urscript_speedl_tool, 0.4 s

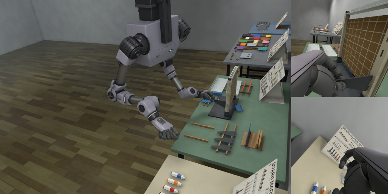R 43 799 931, 10 96 -27, 75 -25 -61, 29, tips 15 16 109, 24 77 109, 5 44 74, -11 40 66, -27 37 60. L 448 967 1575, 68 68 -28, -50 14 -86, 0, tips 15 -40 123, 21 -53 124, 5 -51 125, -12 -43 56, -28 -40 51. Base. Camera 1095, -5 49 87, 99 10 0

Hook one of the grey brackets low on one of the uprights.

speedl(in_tool([0.000, 0.000, 0.000, 0.00, 0.00, 0.00]), a=5) # right
rq_move(178) # right
set_thumb([0.000, 0.000, 0.000]) # right
set_index([0.000, 0.000, 0.000]) # right
set_middle([0.000, 0.000, 0.000]) # right
set_ring([0.000, 0.000, 0.000]) # right
set_little([0.000, 0.000, 0.000]) # right
speedl(in_tool([0.004, -0.001, 0.010, 0.00, -0.01, 0.00]), a=5) # left
rq_move(255) # left
set_thumb([0.000, 0.000, 0.000]) # left
set_index([0.000, 0.000, 0.000]) # left
set_middle([0.000, 0.000, 0.000]) # left
set_ring([0.000, 0.000, 0.000]) # left
set_little([0.000, 0.000, 0.000]) # left
set_base([0.000, 0.000, 0.000])
